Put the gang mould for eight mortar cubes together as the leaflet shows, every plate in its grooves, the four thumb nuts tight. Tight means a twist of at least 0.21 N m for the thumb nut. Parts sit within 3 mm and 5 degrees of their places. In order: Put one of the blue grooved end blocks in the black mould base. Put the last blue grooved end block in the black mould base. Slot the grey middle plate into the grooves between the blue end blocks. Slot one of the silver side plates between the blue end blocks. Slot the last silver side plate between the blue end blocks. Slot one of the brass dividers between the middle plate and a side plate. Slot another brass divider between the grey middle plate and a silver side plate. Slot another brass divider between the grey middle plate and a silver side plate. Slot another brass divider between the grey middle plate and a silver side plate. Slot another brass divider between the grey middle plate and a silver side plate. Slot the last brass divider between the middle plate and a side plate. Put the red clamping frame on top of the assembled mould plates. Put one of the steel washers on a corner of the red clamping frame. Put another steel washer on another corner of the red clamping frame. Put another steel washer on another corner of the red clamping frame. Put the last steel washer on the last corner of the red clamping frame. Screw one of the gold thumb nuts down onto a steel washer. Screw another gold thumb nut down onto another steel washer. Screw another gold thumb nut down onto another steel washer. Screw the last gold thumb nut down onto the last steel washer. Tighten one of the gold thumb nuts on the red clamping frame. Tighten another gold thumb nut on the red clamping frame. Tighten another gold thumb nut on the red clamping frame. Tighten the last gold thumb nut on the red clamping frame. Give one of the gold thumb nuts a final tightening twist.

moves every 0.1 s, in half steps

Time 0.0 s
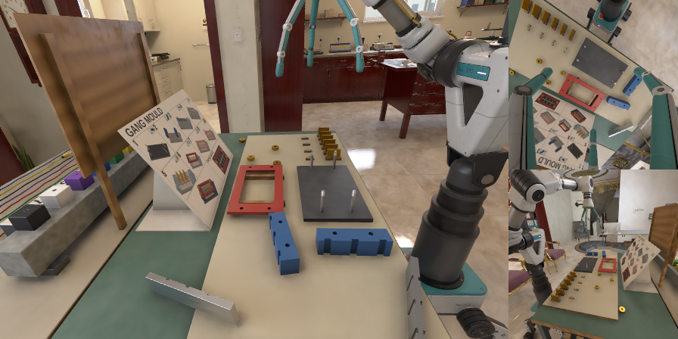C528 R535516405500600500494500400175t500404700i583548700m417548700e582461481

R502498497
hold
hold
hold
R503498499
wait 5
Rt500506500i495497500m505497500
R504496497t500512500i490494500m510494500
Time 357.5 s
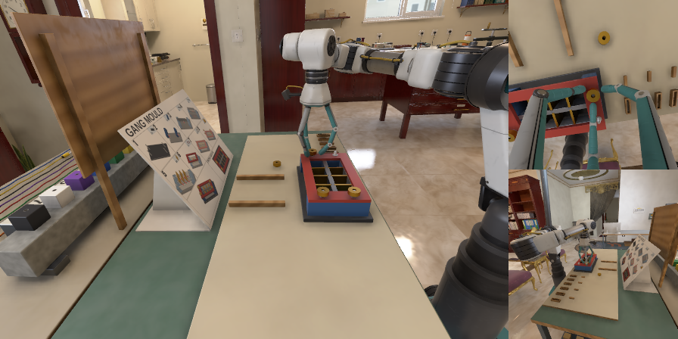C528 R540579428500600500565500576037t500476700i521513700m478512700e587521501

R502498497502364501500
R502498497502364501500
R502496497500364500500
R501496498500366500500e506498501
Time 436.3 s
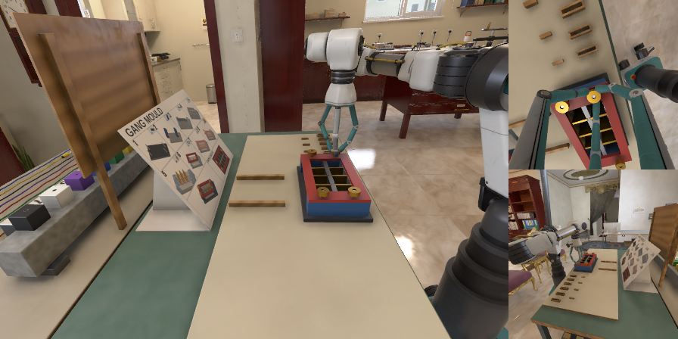C528 R558580427500600500558500418019t500486697i515501698m489514698e595524505

Rt501535485
Rt501535485
R502496497t501518494i471493489m524477487
Rt500499500i500500501m500500501
R504494497i501500500m499500500
R504496497t500499500i500501500m498500500
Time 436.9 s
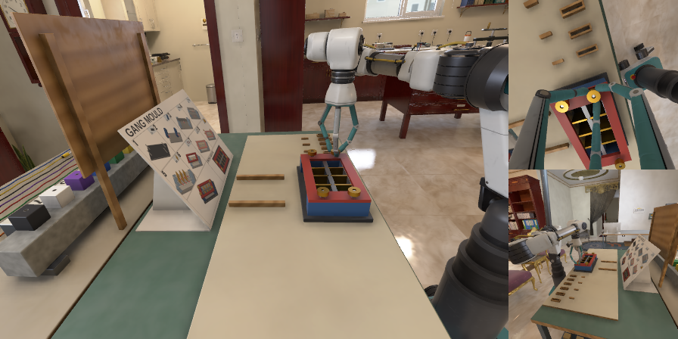C528 R558579427500600500558500419024t500483697i518501698m488515699e595524505

Rt500499499i500502499m498500499
Rt500498500i501502500m498500500
Rt500497500i502503500m497501500
Rt500498500i502503500m498501500
R502494497t500500499i501501500
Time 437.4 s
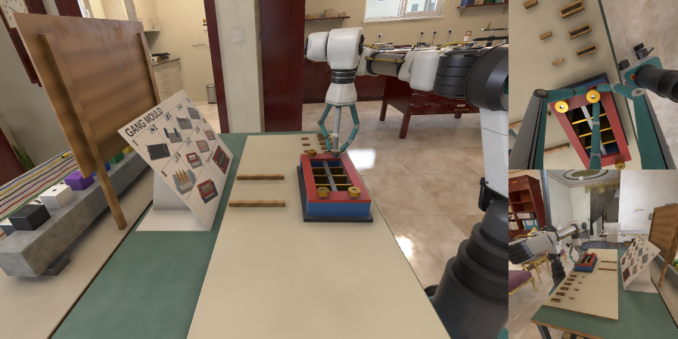C528 R558579427500600500558500418029t500480697i520504698m485516698e595524505

R502482497500496500500t500499501i502504501m497498501
R501468498500490500500t500497502i502506501m496497501
R491462500500482500500t500496502i501506501m495497501
R478466502500474500500i501504500
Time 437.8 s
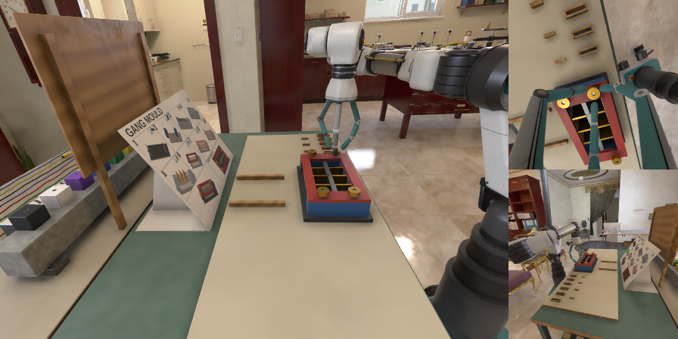C528 R557576427500600500562500421034t500477699i521510699m481513699e594523504

R458476502500464500500i500502500
R442486502500458500500
R432494503500456500500t500499500
R432500503500458500500m499500500
